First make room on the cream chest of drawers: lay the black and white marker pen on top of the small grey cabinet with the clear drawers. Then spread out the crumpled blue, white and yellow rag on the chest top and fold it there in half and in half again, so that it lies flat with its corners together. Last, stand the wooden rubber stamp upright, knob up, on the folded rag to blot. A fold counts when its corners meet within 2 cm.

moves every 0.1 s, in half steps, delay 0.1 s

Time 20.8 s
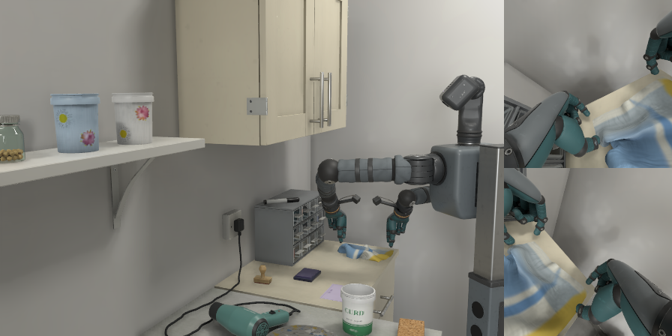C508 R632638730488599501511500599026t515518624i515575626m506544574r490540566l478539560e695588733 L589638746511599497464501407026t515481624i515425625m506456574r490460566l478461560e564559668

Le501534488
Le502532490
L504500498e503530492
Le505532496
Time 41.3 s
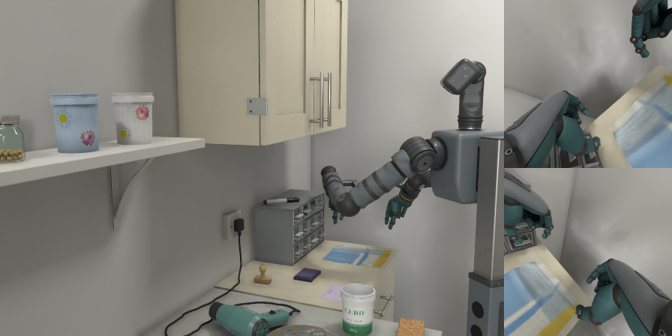C508 R631620732472596502504500600029t515516624i515577625m506543574r490540566l478539560e702571737 L586619751492600505447500415029t515483625i515423625m506456574r490460566l478461559e580586667

R504466498e502462499 L504466498e502462504
R504480498e502472499 L504480498e504472503
hold
L502500499
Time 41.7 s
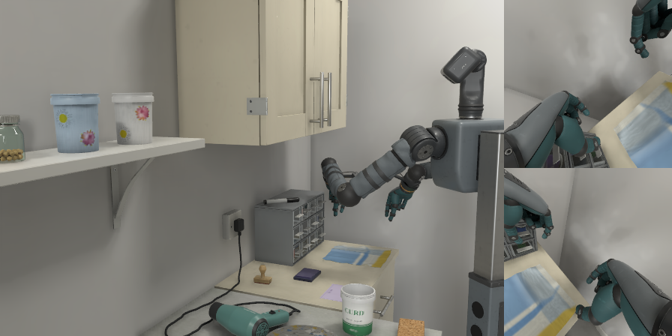C508 R631613732472596501504500600029t515516624i515577625m506543574r490540566l478539560e702563737 L586612751492600504447500415029t515483625i515423625m506456574r490460566l478461559e580578666

R502500499
hold
Rt500499500i500501500
R500500500500496500500t500495500i500505500 L502500490500496500500t500505500i500495500
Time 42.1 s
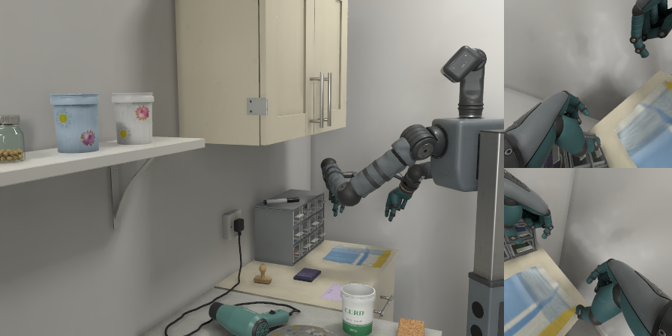C508 R630613732472596502504500600029t515516624i515577625m506543574r490540566l478539560e702563737 L586613751492600504447500415029t515483625i515423625m506456574r490460566l478461559e580578666

R495504504500490500500 L502504477502488499500
R490510511501484497500 L502508462501478497500
R485512516503478496500 L500512449500470496500
R484514519503474496500 L499516443502466495500
